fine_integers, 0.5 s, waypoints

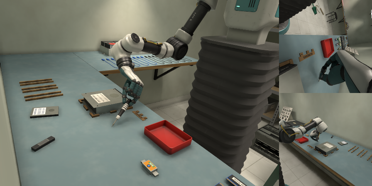R 492 -196 872, 51 17 -85, -31 95 0, 6, tips 16 33 125, 15 63 126, 6 44 73, -10 40 64, -21 39 58. Base. Camera 978 338 1226, -66 -64 -40, -72 68 9
49219,-19594,87248,-4115,25524,1163,551,1581,3269,12480,1540,6262,12562,625,4378,7258,-980,4020,6450,-2127,3932,5831,0,0,0

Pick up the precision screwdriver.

51089,-20700,88760,-6159,23340,2370,235,1602,3480,12437,1609,6017,12523,620,4368,7237,-986,4029,6430,-2062,3930,5893,1,-18,0
